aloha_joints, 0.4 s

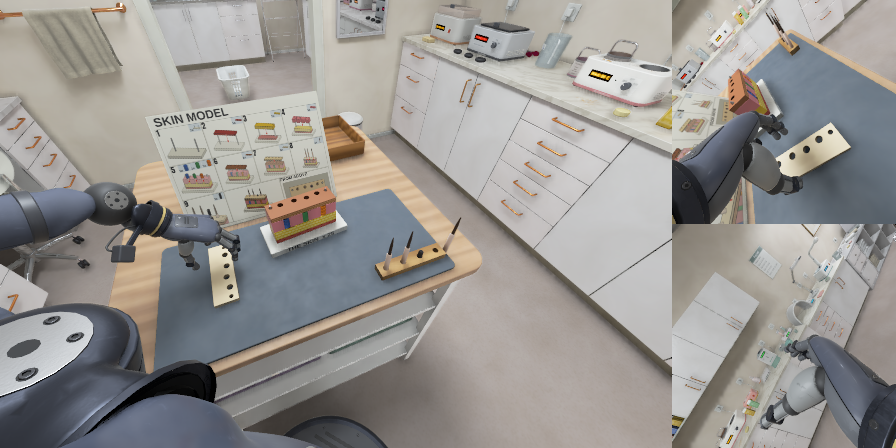R joints 62 102 -15 142 -137 102 -16, 375 -474 523, 98 -20 0, -20 -97 -11, 96, tips 15 -12 123, 21 106 124, 4 106 125, -13 107 122, -28 104 102. L joints 65 112 -89 120 120 -39 -55, 324 432 68, 0 0 -100, -73 68 0, 69, tips 15 -5 125, 24 -88 125, 6 -89 126, -10 -40 66, -21 -39 59. Torso joints 695. Base. Head 25 47. Camera 123 33 557, 62 29 -73, 42 -91 0
[1.133, 1.953, -1.553, 2.094, 2.088, -0.677, -0.959, 0.72, 0.015, -0.005, 0.125, 0.024, -0.088, 0.125, 0.006, -0.089, 0.126, -0.010, -0.040, 0.066, -0.021, -0.039, 0.059, 1.088, 1.781, -0.269, 2.483, -2.391, 1.775, -0.284, 1.00, 0.015, -0.012, 0.123, 0.021, 0.106, 0.124, 0.004, 0.106, 0.125, -0.013, 0.107, 0.122, -0.028, 0.104, 0.102, 0.695, 0.000, 0.000, 0.000, 0.431, 0.814]

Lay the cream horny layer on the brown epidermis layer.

[1.104, 1.906, -1.642, 2.072, 2.068, -0.563, -1.000, 0.72, 0.015, -0.004, 0.125, 0.024, -0.088, 0.125, 0.006, -0.089, 0.126, -0.010, -0.040, 0.066, -0.021, -0.039, 0.059, 1.088, 1.782, -0.269, 2.483, -2.391, 1.775, -0.284, 1.00, 0.015, -0.012, 0.123, 0.021, 0.106, 0.124, 0.004, 0.106, 0.125, -0.013, 0.107, 0.122, -0.028, 0.104, 0.102, 0.695, 0.000, 0.000, 0.000, 0.428, 0.814]
